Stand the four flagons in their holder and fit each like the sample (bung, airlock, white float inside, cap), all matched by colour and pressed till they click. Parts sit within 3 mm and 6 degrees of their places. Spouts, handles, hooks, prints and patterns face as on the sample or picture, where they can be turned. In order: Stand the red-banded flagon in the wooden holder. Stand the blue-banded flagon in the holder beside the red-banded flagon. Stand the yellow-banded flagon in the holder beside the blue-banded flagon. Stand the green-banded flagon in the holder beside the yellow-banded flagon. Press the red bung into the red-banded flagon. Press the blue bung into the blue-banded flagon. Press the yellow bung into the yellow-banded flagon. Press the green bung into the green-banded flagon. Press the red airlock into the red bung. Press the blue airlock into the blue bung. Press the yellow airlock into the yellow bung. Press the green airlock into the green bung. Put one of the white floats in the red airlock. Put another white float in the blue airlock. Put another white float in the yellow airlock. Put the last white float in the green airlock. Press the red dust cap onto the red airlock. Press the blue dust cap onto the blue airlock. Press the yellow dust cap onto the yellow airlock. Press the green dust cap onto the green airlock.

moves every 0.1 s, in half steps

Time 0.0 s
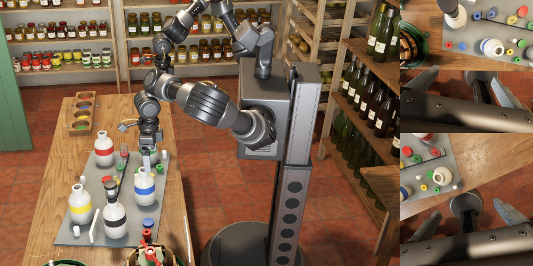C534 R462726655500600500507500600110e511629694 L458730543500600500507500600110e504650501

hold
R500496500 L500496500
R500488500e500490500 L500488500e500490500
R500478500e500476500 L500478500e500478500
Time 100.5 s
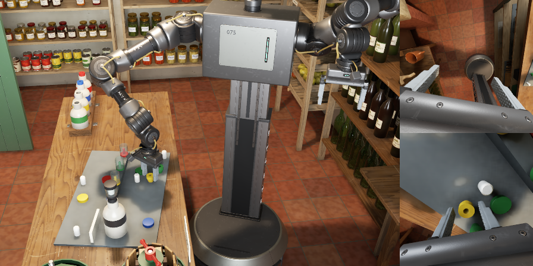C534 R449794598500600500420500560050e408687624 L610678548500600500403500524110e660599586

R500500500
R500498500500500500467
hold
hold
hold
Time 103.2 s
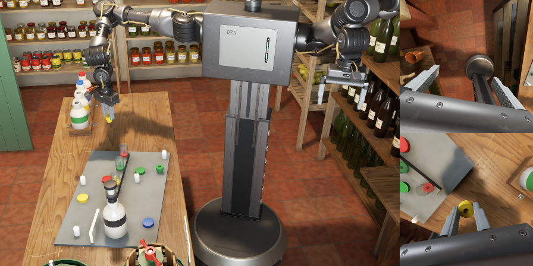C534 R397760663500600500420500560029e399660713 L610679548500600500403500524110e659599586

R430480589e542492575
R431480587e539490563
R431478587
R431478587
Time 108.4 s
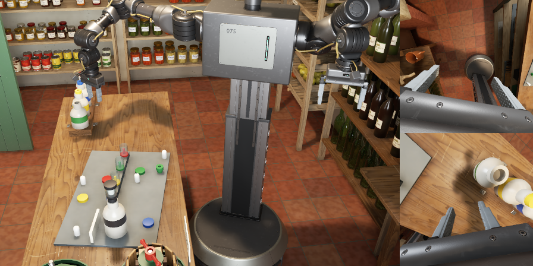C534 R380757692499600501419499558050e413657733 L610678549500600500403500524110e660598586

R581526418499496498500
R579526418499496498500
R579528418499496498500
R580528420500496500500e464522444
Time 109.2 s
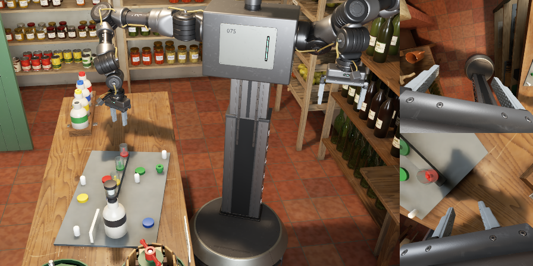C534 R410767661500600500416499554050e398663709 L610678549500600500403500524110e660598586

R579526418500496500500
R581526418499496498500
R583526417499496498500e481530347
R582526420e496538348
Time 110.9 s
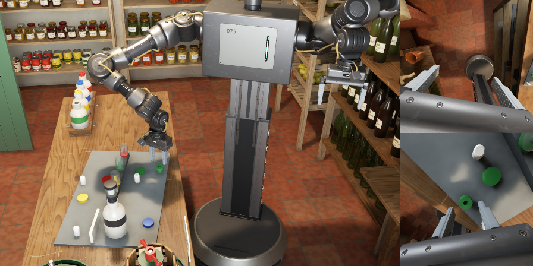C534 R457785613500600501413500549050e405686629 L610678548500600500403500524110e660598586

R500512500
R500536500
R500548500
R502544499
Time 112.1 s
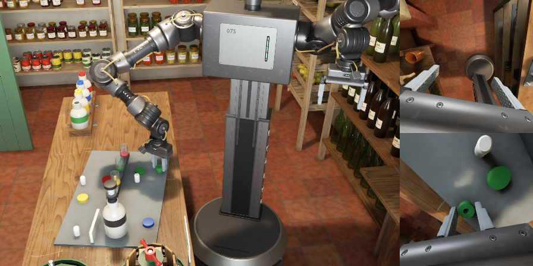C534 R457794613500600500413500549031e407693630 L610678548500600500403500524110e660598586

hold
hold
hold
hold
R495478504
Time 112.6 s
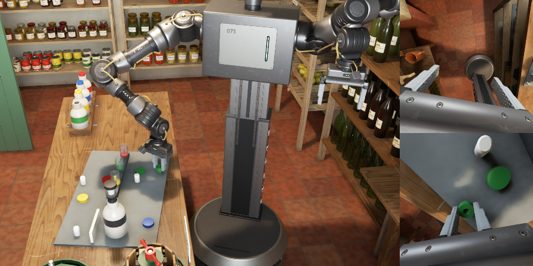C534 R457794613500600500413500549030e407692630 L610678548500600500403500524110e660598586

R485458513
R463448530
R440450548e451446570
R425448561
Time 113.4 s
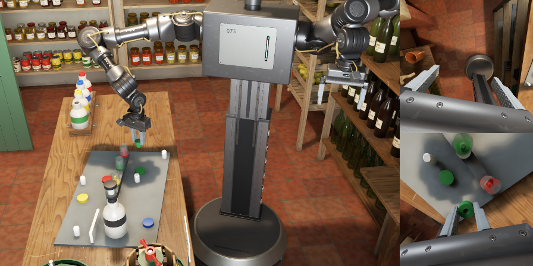C534 R432773634500600500412500548030e392673663 L610678548500600500403500524110e660598586

R420456565
R419462568
R417468568
R415472569
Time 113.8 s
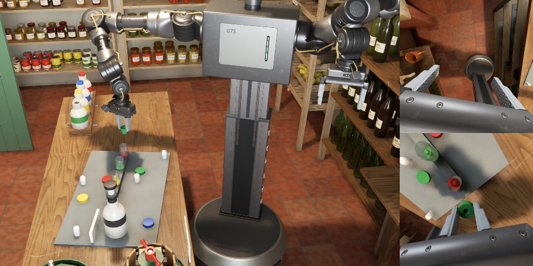C534 R415765647500600500412500548030e392663690 L610678549500600500403500524110e660598586

R415472569
R415472569e531474599
R415472569e534480588
R417472570e534484573
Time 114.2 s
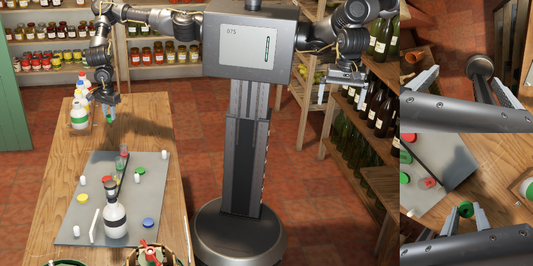C534 R398760662500600500412500548030e398657710 L610678548500600500403500524110e660598586

R415472571
R415474569500498500500
R415472569
R417472568
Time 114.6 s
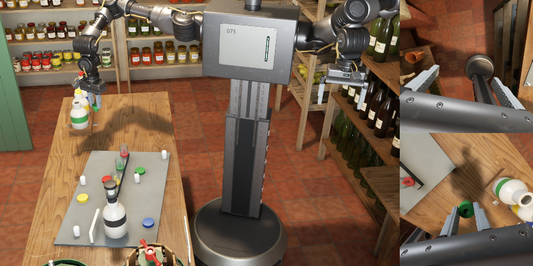C534 R383755674501600500412501548030e404652721 L610678549500600500403500524110e660598586

R417472568e512490517
R417478568e508492512
R416486566e500496500
R425500561
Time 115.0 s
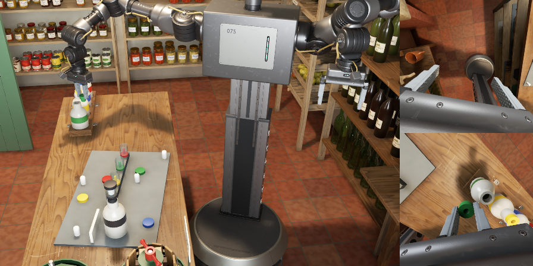C534 R363750690501600499412501548030e405651723 L610678549500600500403500524110e660598586

R437510551
R454518535
R470518524
R487512511
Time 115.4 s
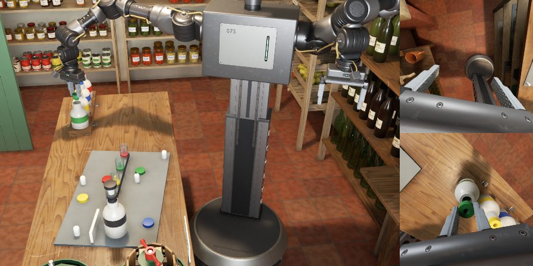C534 R355753697500600500412500547030e403652719 L610678548500600500403500524110e660598586

hold
hold
R500498500
hold
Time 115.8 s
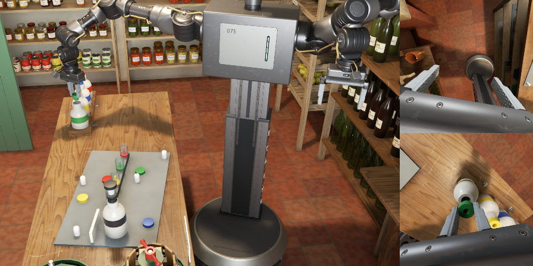C534 R355753697500600500412500547030e403652719 L610678548500600500403500524110e660598586

R499506498
R501516497
R501522497
R501520497
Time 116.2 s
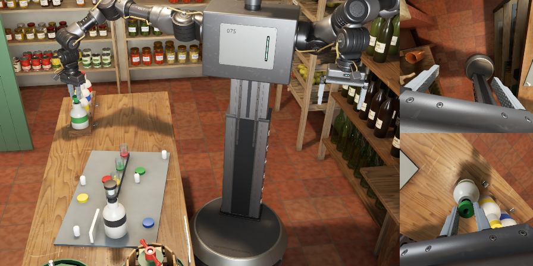C534 R355757697500600500412500547030e402653718 L610678548500600500403500524110e660598586

R499520498
R500520500
R500520500
R500522500
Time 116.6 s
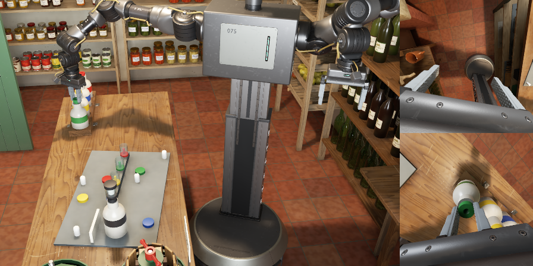C534 R355760697500600500412500548030e401654717 L610679548500600500403500524110e660598585

R500524500
R500526500
R500530500
R500536500
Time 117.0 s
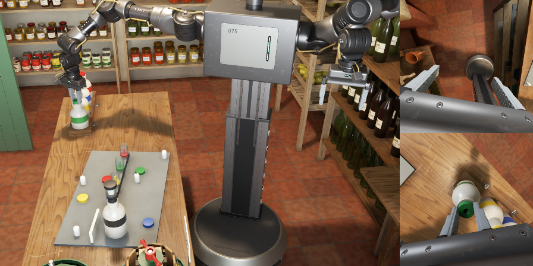C534 R355761697499600500412499548030e401655716 L611679548500600500403500524110e660598585

R500532500
R500530500
hold
hold
R500514500
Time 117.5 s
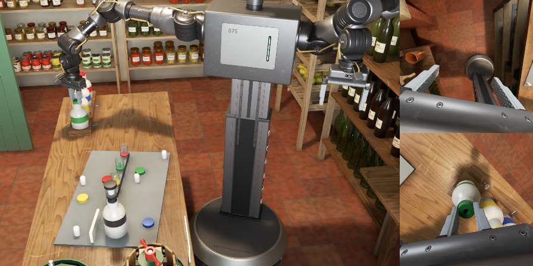C534 R355762697499600500412499547030e401655715 L611679548499600500403499524110e660598585

R500502500501500497516
R500500500
R500498500
R502500499500502500500
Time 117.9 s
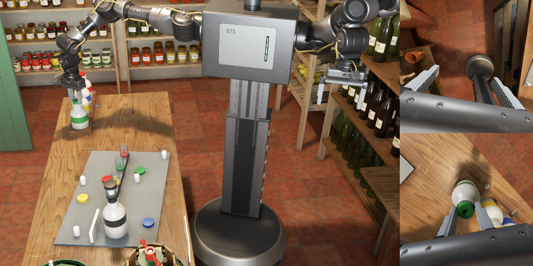C534 R354762697500600500412500547044e401655716 L609678549500600500403500524110e660598586

hold
hold
R500496500
R503478497
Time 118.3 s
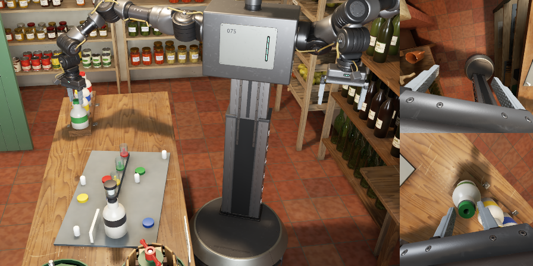C534 R355761697500600500412500548046e401655716 L610678548500600500403500524110e660598586

R512458490
R534452468496504501500e522490537
R557458447495508504500e526494542
R570478430491512505500
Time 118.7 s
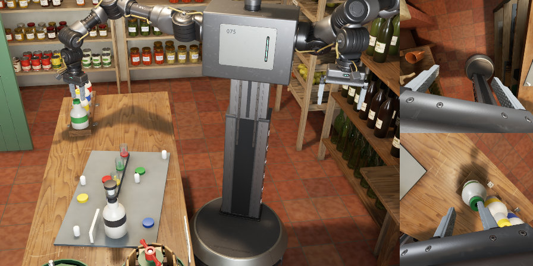C534 R361753690498600498413500550046e405653723 L610678548500600500403500524110e660598586

R575500424491516505508
R575520420489518506500
R575530420488518508500
R575534420488520508500
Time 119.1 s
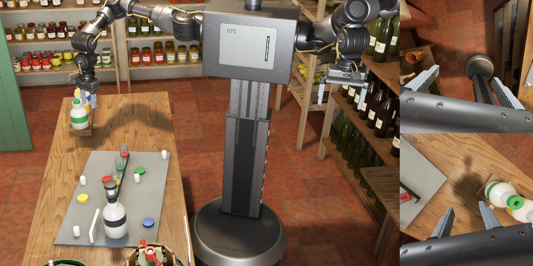C534 R376755675493599492420499560054e407654726 L610678548500600500403500524110e660598586

R577532419488520508500e489526485
R576532422488520508500
R576532422488520510500
R574532422488520510500
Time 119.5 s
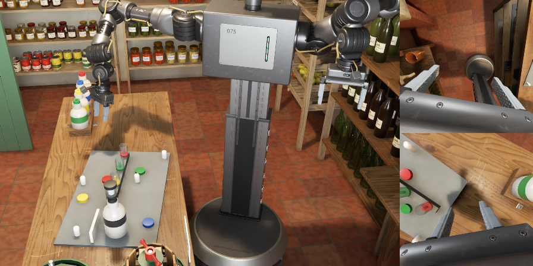C534 R392762658484598485429499571054e403659719 L610678549500600500403500524110e660598586

R574532422488520510500
R573530425490518509500
R573530425492516509500
R567528433494512506500
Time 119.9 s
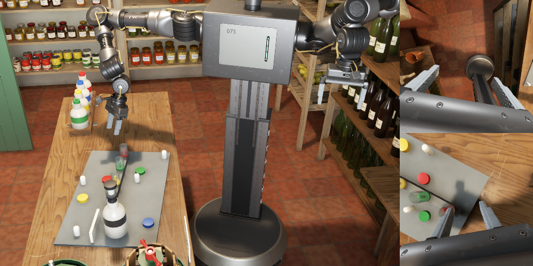C534 R405768645476595482438500579054e394663697 L610678549500600500403500524110e660598586

R558524444495510506500
R542522460e491530404
R528520475498504501500
R513512489500502500500
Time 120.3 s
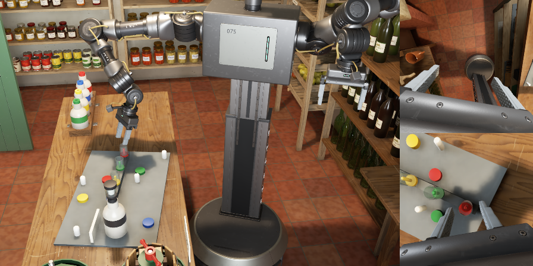C534 R416773633472594481443500582054e391669676 L610679548500600500403500524110e660598586

hold
R500500500
hold
hold
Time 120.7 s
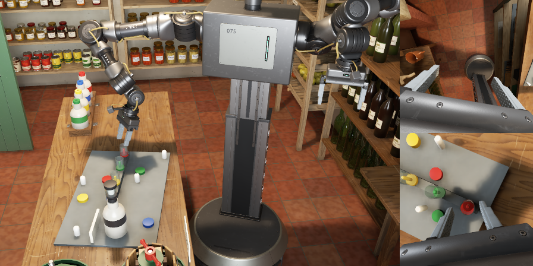C534 R417774633472594481444500583054e391670674 L610678548500600500403500524110e660598586

R498520501
R498540501
R501552502
R502552499
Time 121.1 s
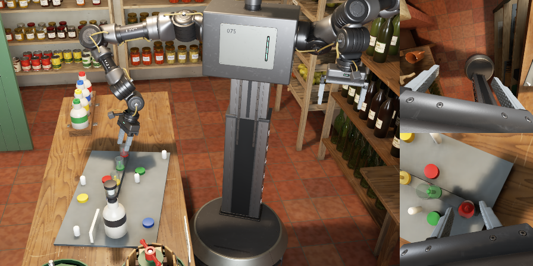C534 R416782633472594481444500583054e391673672 L610678548500600500403500524110e660598586

R500542500
R500528500
hold
R503504501
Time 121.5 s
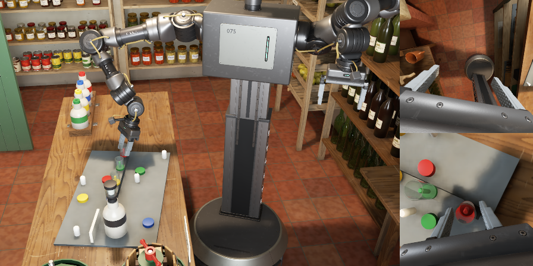C534 R416787633472594481444500583054e392676669 L610678548500600500403500524110e660598586

R500500500
R500500500500500500468
hold
hold
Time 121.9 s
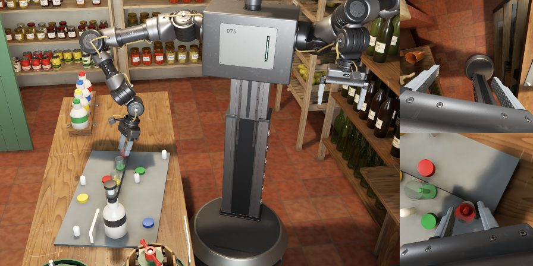C534 R416787633472594481444500583040e392676669 L610678548500600500403500524110e660598586

hold
hold
hold
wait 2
R500476500
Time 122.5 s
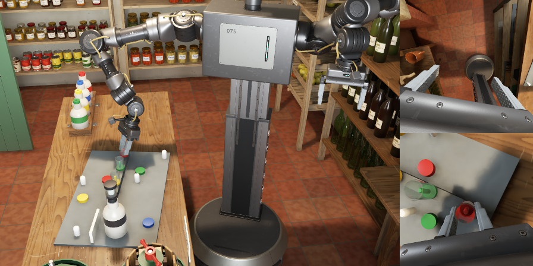C534 R416787633472594481444500583035e392676669 L610678548500600500403500524110e660598586

R497452503
R490440520500502500500
R476442545500504500500
R463452570500508500500
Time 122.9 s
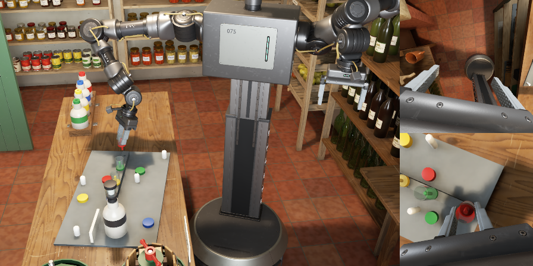C534 R413775639472594482445500584035e391669680 L610679548500600500403500524110e660598586

R452464588500512500500
R449470598500514500500
R448470600500514500500
R447470598498516501500
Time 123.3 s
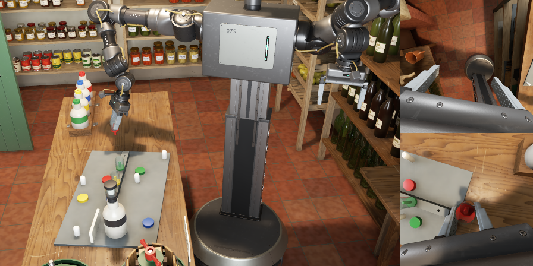C534 R403769659470594484454500589035e396658705 L610678549500600500403500524110e660598586

R447470598500518500500
R449470598500520500500
R447470598501520502500
R448472600501520502500e554456571
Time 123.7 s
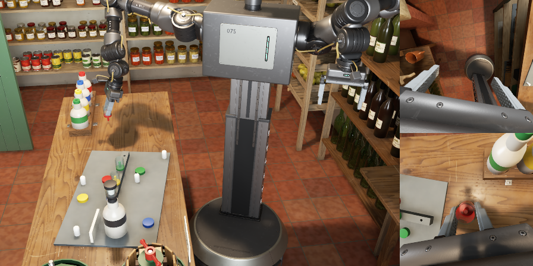C534 R392763679468594489466500594035e406647724 L610678548500600500403500524110e660598586

R447472598500520500500e553460563
R447470598500522500500e550462551
R447470598500522500500e544464539
R449470598501522502500e539468532
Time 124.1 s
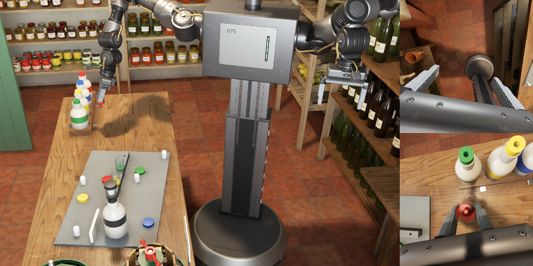C534 R381757699466594493481500598035e417639735 L610678549500600500403500524110e660598586

R449470598501522502500e536470527
R447470598500522500500e532476523
R447470598500522500500
R448470600502522499500
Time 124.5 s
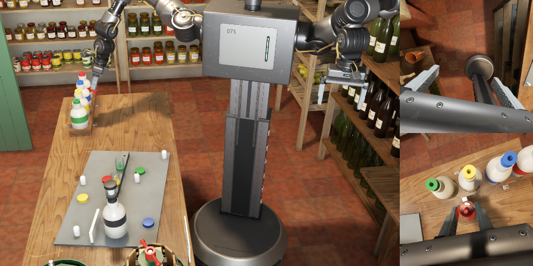C534 R372751717466594498494500600035e423634740 L610679548500600500403500524110e660598586

R448470600502522499500
R447472598500520500500
R447472598501520502500
R449470598501518502500
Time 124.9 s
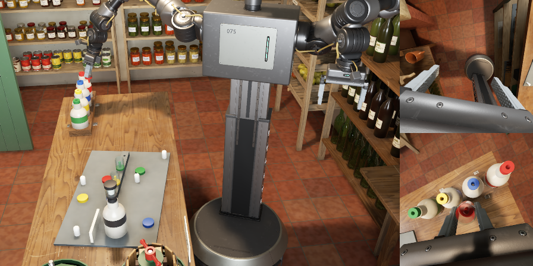C534 R359744740466594504511500599035e426633741 L610678548500600500403500524110e660598586

R449470598500516500500
R449476598500516500500
R448484596503514501500
R454498586503512501500
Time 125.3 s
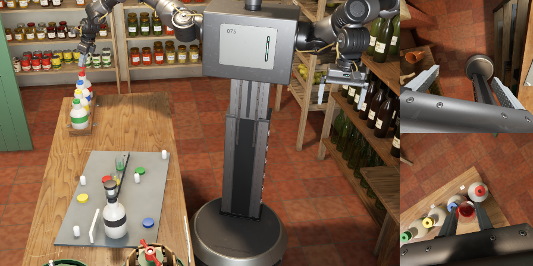C534 R349740760466594507521500598035e424637741 L610678548500600500403500524110e660598586

R460510573500510500500
R472516551500506500500
R481518533
R493512517503502501500
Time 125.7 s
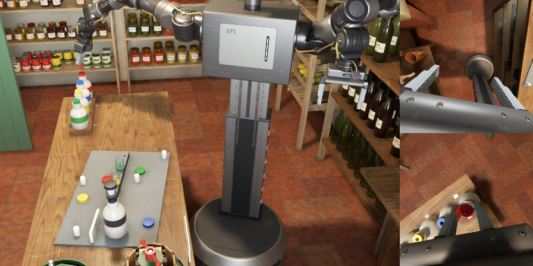C534 R344743770467594508525500597035e419647739 L610678549500600500403500524110e660598586

hold
hold
hold
hold
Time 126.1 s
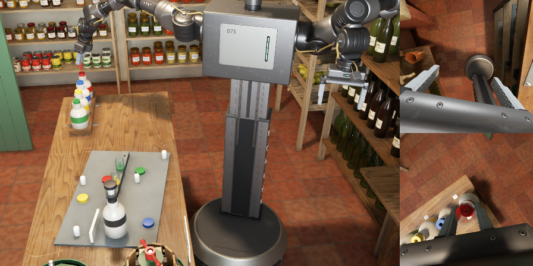C534 R344743770467594509525500597035e419647739 L610679548500600500403500524110e660598586

R498510501
R500520500
R499522498
R502518499
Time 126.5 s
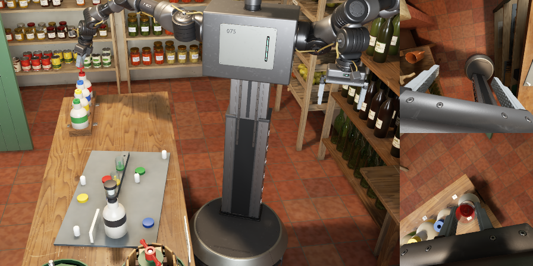C534 R344747770467594509525500597035e419650739 L610678549500600500403500524110e660598586

R500520500e501524504
R500524500e501532504
R499524498e502530506
R499524498
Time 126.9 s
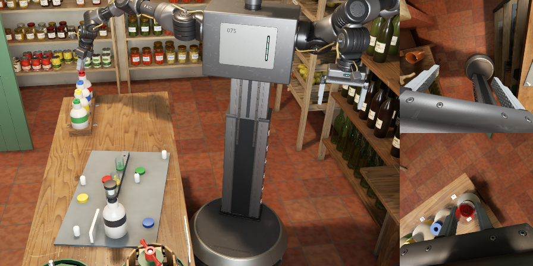C534 R344752770467594509525499597035e419655740 L610679549500600500403500524110e660598585

R500520500
R500516500
R500518500e501524502
R497524499e500528500
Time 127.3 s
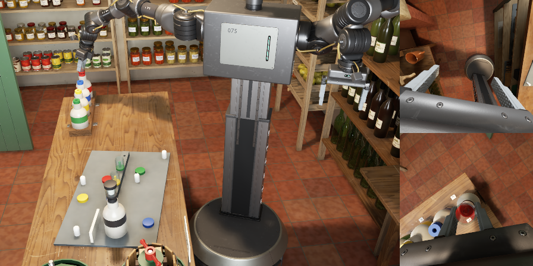C534 R344753770466593510525499597035e419658740 L611679548500600500403500524110e660598585

R497530499e500528500
R497536499e500530500
R497538499
hold
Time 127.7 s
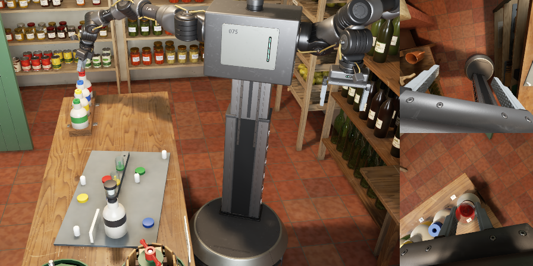C534 R344753770465593510526499597035e419661740 L612679548499600500403499524110e660598586

hold
hold
R497520499
R497504499497498497515
